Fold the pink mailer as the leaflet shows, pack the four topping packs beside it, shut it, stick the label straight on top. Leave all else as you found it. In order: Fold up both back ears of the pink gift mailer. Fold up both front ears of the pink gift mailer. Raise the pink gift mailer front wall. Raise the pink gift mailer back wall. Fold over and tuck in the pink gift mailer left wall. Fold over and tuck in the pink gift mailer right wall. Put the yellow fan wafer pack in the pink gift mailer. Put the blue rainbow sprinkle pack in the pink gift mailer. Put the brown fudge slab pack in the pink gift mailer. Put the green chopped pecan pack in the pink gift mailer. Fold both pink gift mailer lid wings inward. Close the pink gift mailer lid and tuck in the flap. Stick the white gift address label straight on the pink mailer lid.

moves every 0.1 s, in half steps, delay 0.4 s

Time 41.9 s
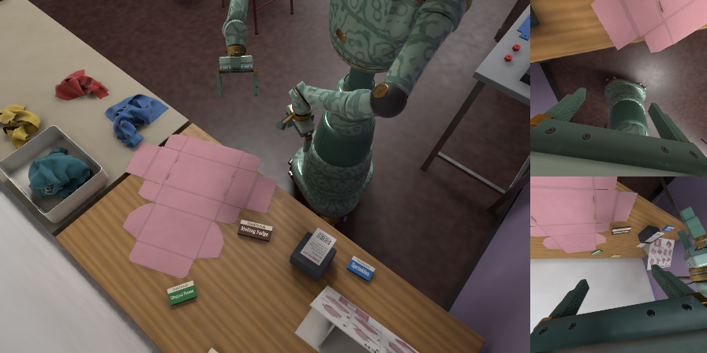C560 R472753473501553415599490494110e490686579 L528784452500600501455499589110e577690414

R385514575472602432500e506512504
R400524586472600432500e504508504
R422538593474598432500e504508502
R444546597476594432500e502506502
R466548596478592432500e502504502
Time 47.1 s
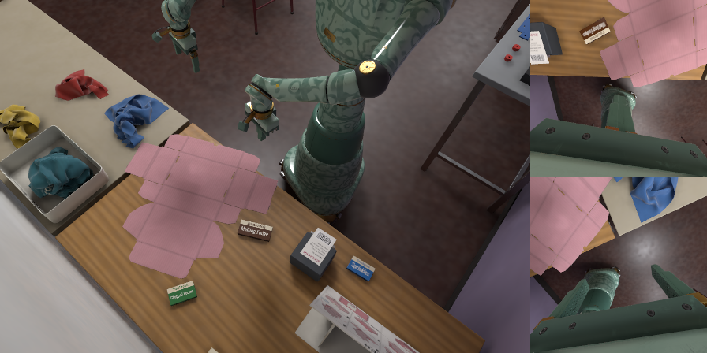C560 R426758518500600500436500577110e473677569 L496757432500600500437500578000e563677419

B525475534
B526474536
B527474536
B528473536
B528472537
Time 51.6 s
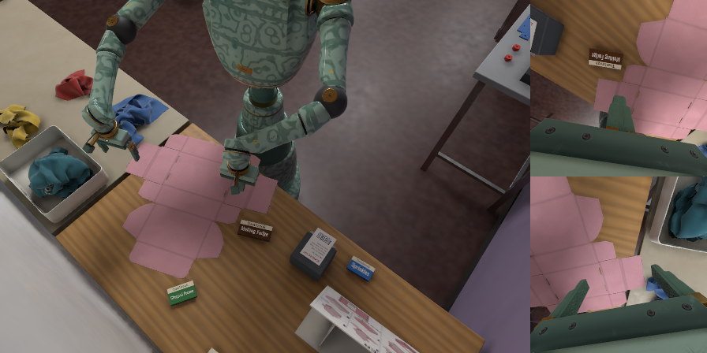C560 R374784433500600500405500530110e385708502 L479784400500600500405500530000e543705426

R500540502e494546502 L500540500e502544496
R500538500e494546502 L500538500e502544496
R502540500e496546500 L500540502e502546496
R502540500e496546500 L500540502e502544496
R502538502e494546502 L502540502e502542494
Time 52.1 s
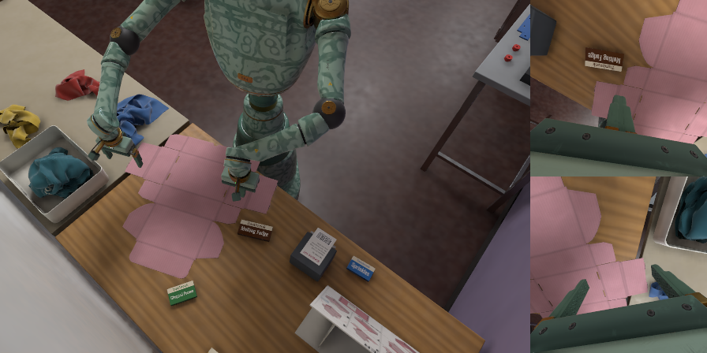C560 R374795433500600500405500530110e384719502 L479794400500600500405500530000e544716425

R500538502e494546502 L500538500e502542494
R500540502e494546500 L500538500e502544494
R500540500e494546500 L500538500e502546494
R500540500e494546500 L502540500e502546494
R500538502e494546502 L502540500e502544494
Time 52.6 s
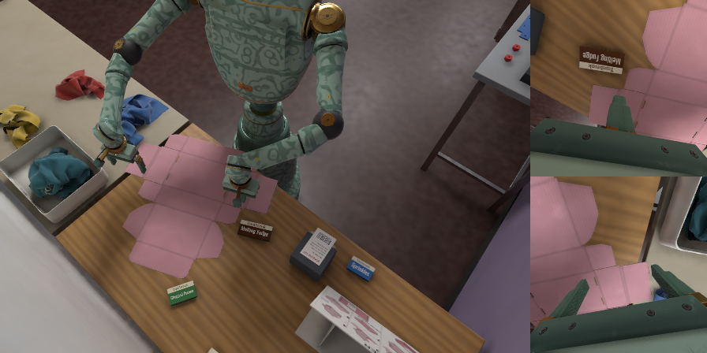C560 R374805433500600500405500530110e382731503 L479805400500600500405500530000e545728424

R502536502e492544501 L500536500e502542494
R502536500e492546501 L500534502e503542492
R500534500e492548501 L500534502e505542492
R500530500e490546503 L500530500e505540490
R500520500e490536503 L500522500e505532492
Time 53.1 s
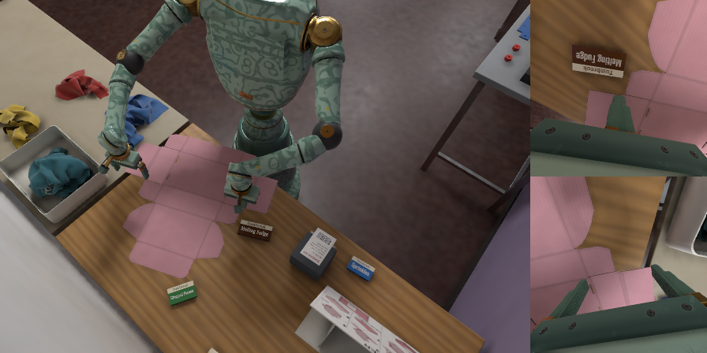C560 R374815433500600500405500530110e381743503 L479815400500600500405500530000e546739423

R500510500e494522502 Le504520496
Re500508500
hold
hold
hold
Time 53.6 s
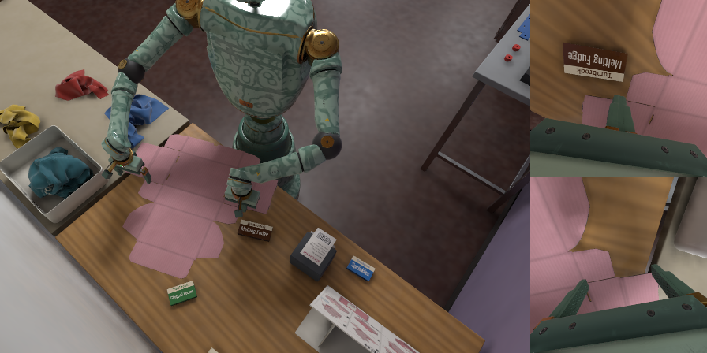C560 R374823433500600500405500530110e378755504 L479822400500600500405500530000e547749421

hold
R498526502 L498530500
R496552504 L494556500
R498558504 L494562502
R498544502500502500500 L496548502
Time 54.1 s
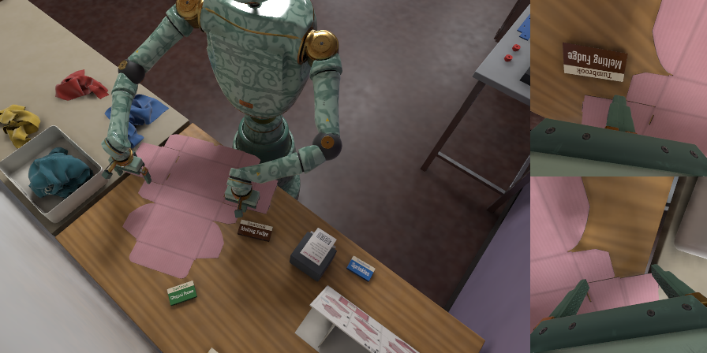C560 R374823433500600500405500530110e378755504 L479822400500600500405500530000e547750421

R500528502 L500534502
R500520502500500500500 L500522502
R500516500 L498516500
R500514500 L500514500
hold
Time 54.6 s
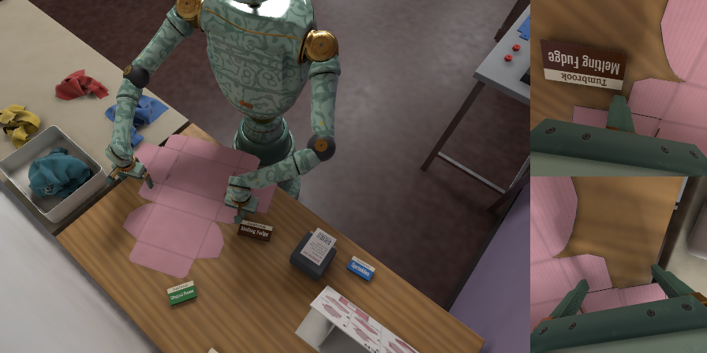C560 R373834433500600500405500531110e382759503 L478834400500600500405500530000e543756423

L500510500
hold
hold
R506508500 L496508502
R512508499 L490506503
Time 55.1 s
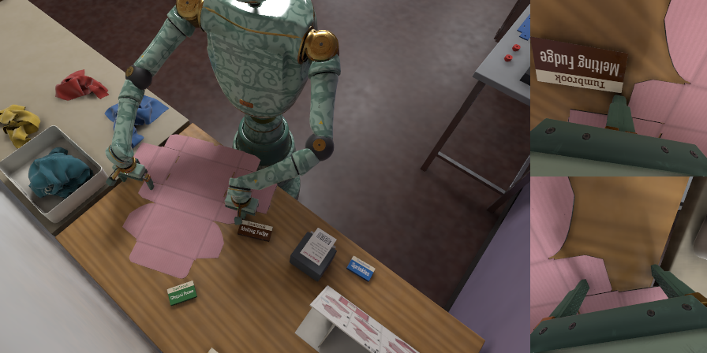C560 R374836433501600499405501530110e383760502 L478837400500600500405500530000e542758424

R516508495 L484506507500500500500
R516508495 L477506509
R512508497 L482506507
hold
hold
hold
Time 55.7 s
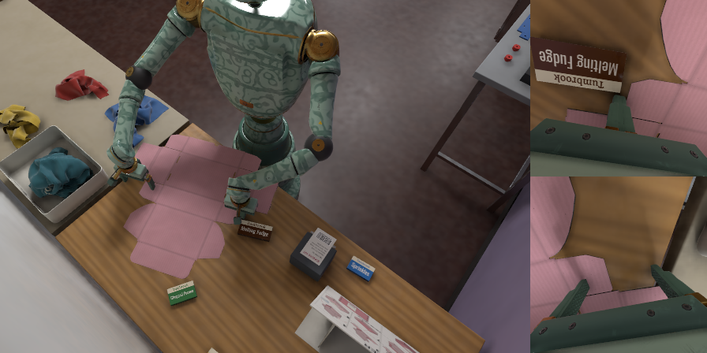C560 R375836433501600499405501530109e383761502 L477837400501600500405501531000e541758424

R504502498 L484502507
R504496498 L484496507
hold
hold
hold
hold
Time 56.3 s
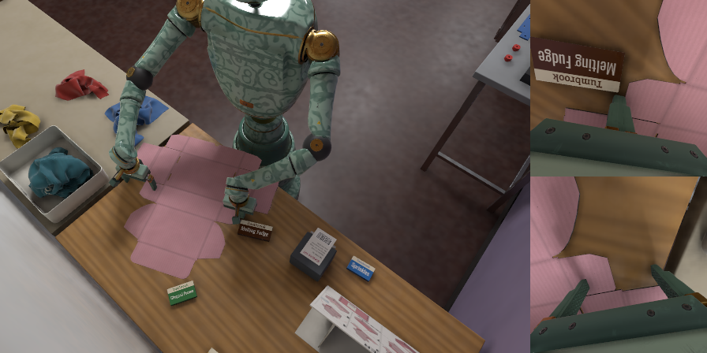C560 R377836432501600500405501530110e384761502 L476836400501600500405502530000e540758424

hold
hold
R500488502 L504502500
R500480502500500500473 L508504499
R496484502 L510504497
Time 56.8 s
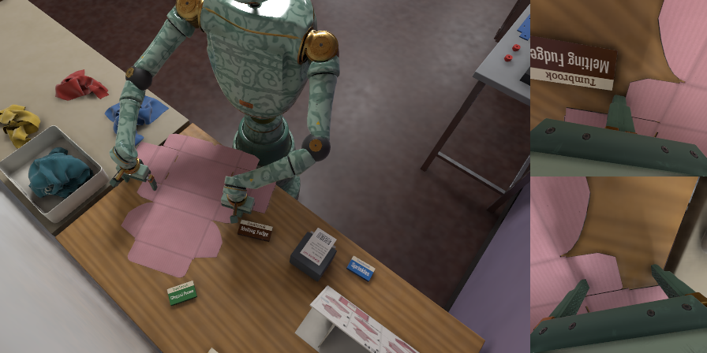C560 R377835432500600500405500530110e384761502 L475836401500600500405500531000e539758424

R492494503500500500460 L510504497
R490498505500500500472
R490498505500500500466
R490500503
R490500503500502500472
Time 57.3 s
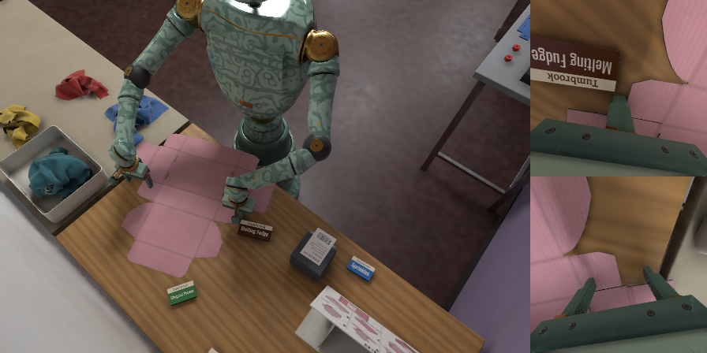C560 R376833432500600500405500530068e382760502 L476837400500600500405500531000e540758424

R490498503
R490498505
R494504504
R498512502
R502514500
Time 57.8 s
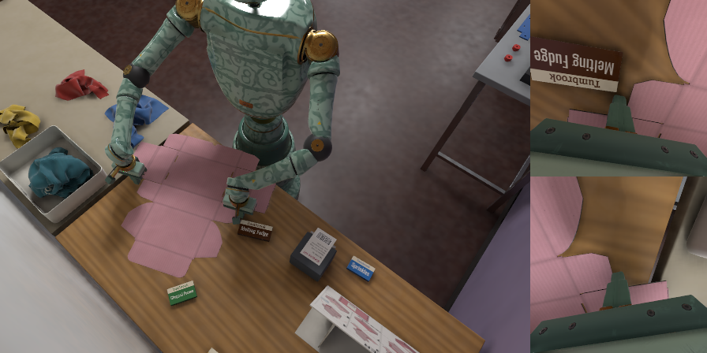C560 R373832433500600500405500531000e382759503 L476837400500600500405500530000e541758424

R502514500
R502512498
R500512498
hold
hold
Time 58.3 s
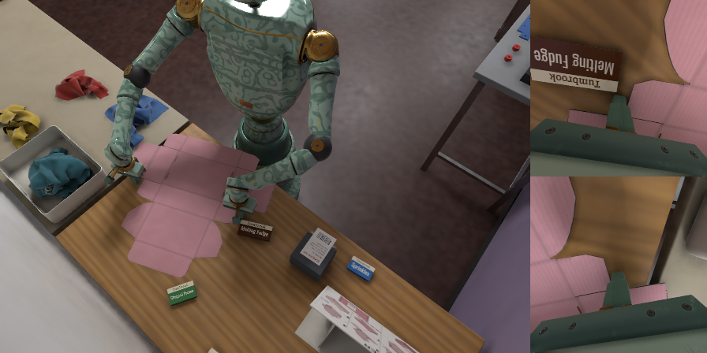C560 R372835434500600500405500531000e382760503 L476837400500600500405500530000e541758424

R506504498 L498506502
R512506497 L492506503
R518506495 L486506507
R520506493 L479506509
R516506495
hold
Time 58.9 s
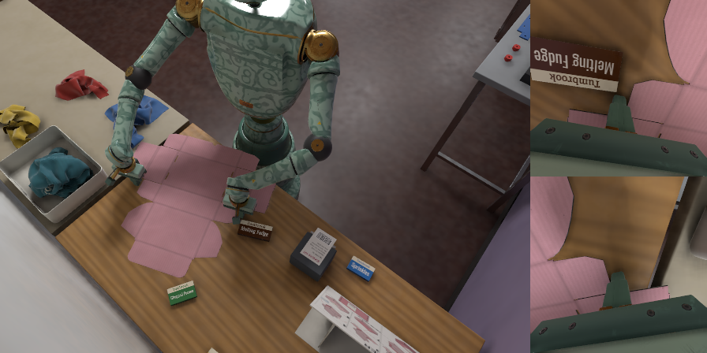C560 R372836434500600500405500531000e383761502 L476837400500600500405500530000e540758424

hold
R508500497 L490500503
R508496497 L490496503
hold
R510496499 L490496505
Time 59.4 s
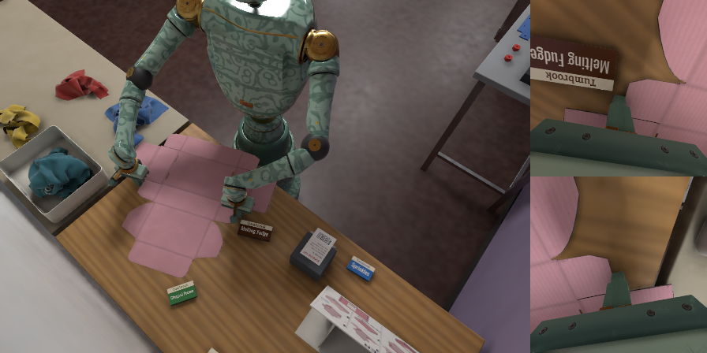C560 R375836433499600500405499531000e384761502 L475837401501600500405501530000e538758425

R510496499
hold
hold
R510484497 L488482507
R514470495 L486468507
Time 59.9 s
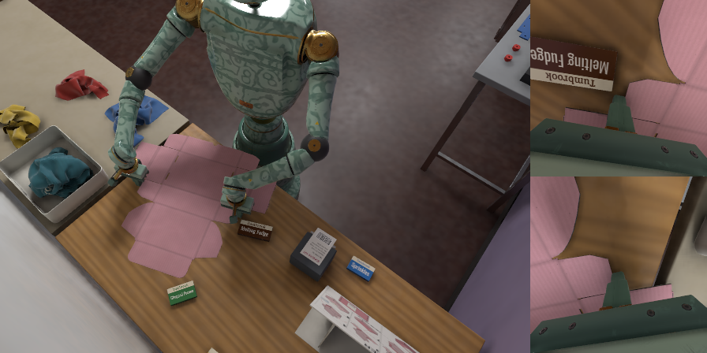C560 R375836433499600500405499531000e383761502 L475836401501600500405501530000e538758424

R518458493 L481458509
R525458492 L477458509
R529460490 L473458510
R533464490 L467460512
R537468488 L465466514
R533476490 L467474512
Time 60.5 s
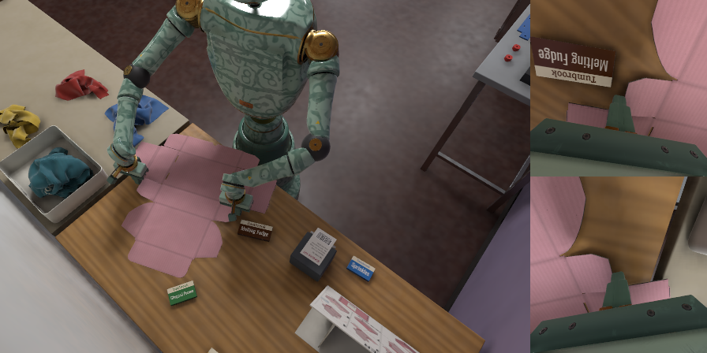C560 R375831433498600500405498531000e381759503 L474831401501600499405502531000e539756423

R502500500 L500498502
R467522510 L533522490
R453536515 L549536485
R457538515 L543538487
R473546512 L529544492
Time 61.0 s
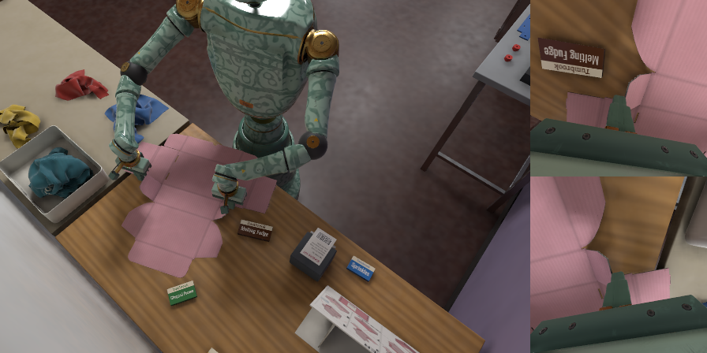C560 R381821431499600500405499531000e380756502 L468822403501600500405501531000e535751422

R488548505 L514548497
R496534502 L504534500
hold
hold
hold
